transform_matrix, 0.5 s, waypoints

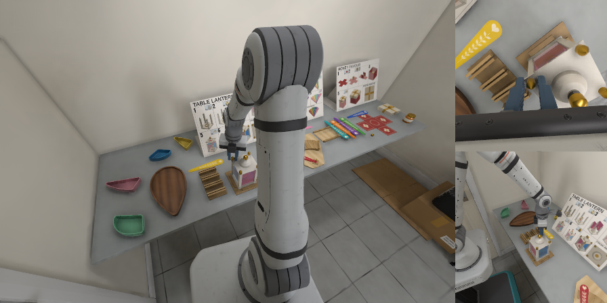R 499 -18 139, 0 0 -100, -39 -92 0, 20. Base. Head -14 47. Camera 1 131 736, 66 -17 -73, -24 -97 0
matrix: 0.920 -0.392 -0.004 0.499 -0.392 -0.920 -0.002 -0.018 -0.003 0.003 -1.000 0.139; gripper: 0.020
base: 0.000 0.000 0.000
head: -0.245 0.820

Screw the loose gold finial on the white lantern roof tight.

matrix: 0.919 -0.394 -0.004 0.499 -0.394 -0.919 -0.002 -0.018 -0.003 0.003 -1.000 0.140; gripper: 0.000
base: 0.001 0.000 0.000
